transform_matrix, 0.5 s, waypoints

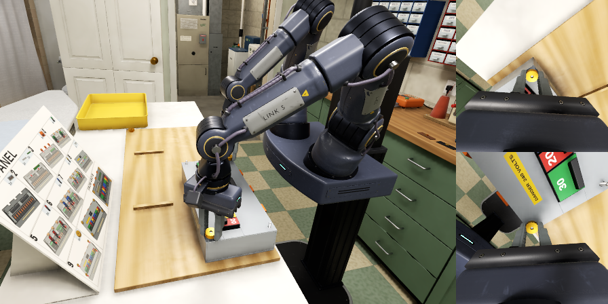R 354 9 93, 0 0 -100, 89 -46 0, 23. L 489 345 92, 0 0 -100, 77 -64 0, 23. Base. Camera 605 809 532, -26 -85 -45, -96 27 6
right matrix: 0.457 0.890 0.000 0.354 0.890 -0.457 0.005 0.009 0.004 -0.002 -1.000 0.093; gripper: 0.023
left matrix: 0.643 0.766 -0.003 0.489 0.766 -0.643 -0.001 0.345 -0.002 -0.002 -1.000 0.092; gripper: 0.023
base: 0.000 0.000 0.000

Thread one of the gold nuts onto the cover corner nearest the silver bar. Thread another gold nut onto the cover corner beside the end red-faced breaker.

right matrix: 0.974 0.225 -0.004 0.353 0.225 -0.974 -0.001 0.010 -0.004 0.000 -1.000 0.091; gripper: 0.034
left matrix: 1.000 0.001 -0.003 0.490 0.001 -1.000 0.001 0.345 -0.003 -0.001 -1.000 0.090; gripper: 0.034
